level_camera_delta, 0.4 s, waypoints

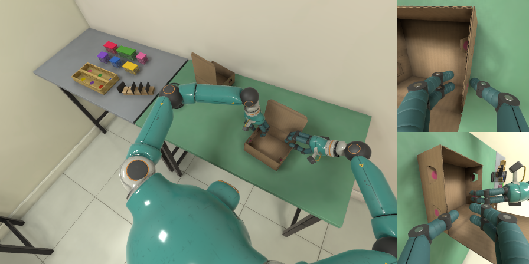R 285 818 433, -65 56 51, -44 -83 35, 19, tips 0 -16 144, 12 20 147, -12 20 147. L 168 860 525, 23 97 -5, -76 21 62, 27, tips 0 21 146, 12 -24 149, -12 -22 147. Base. Camera 1811, -11 84 53, 99 13 0

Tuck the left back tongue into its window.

R500506499499500500514t500485503i500500500m500500500 L512498494496500493497t500500500i500504498m500502499 B500500500
